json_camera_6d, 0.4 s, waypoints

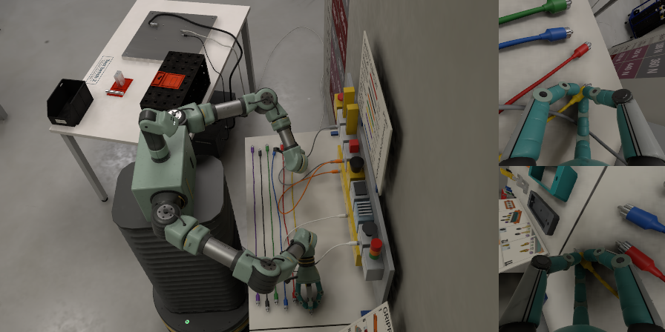R 219 504 1793, 9 99 5, 6 -6 100, 9, tips 0 -10 143, 13 4 144, -13 4 144. L 201 -53 2231, 5 -17 98, -10 -98 -16, 9, tips 0 10 143, 13 -5 144, -13 -5 145. Base. Camera 2553, -11 -61 -78
{"right": {"position": [0.219, 0.504, 1.793], "rotation": [-0.994, 0.090, 0.069, 0.064, -0.061, 0.996], "gripper": 0.009, "thumb": [0.000, -0.010, 0.143], "index": [0.013, 0.004, 0.144], "middle": [-0.013, 0.004, 0.144]}, "left": {"position": [0.201, -0.053, 2.231], "rotation": [-0.994, 0.093, 0.065, -0.103, -0.981, -0.163], "gripper": 0.009, "thumb": [0.000, 0.010, 0.143], "index": [0.013, -0.005, 0.144], "middle": [-0.013, -0.005, 0.145]}, "base": [0.000, 0.000, 0.000]}

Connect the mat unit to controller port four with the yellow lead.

{"right": {"position": [0.216, 0.482, 1.774], "rotation": [-0.994, 0.089, 0.070, 0.064, -0.061, 0.996], "gripper": 0.000, "thumb": [0.000, -0.007, 0.141], "index": [-0.001, 0.000, 0.138], "middle": [0.001, 0.000, 0.137]}, "left": {"position": [0.198, -0.066, 2.205], "rotation": [-0.994, 0.093, 0.064, -0.102, -0.981, -0.164], "gripper": 0.000, "thumb": [0.000, 0.005, 0.140], "index": [-0.001, 0.000, 0.137], "middle": [0.001, 0.001, 0.137]}, "base": [0.000, 0.000, 0.000]}
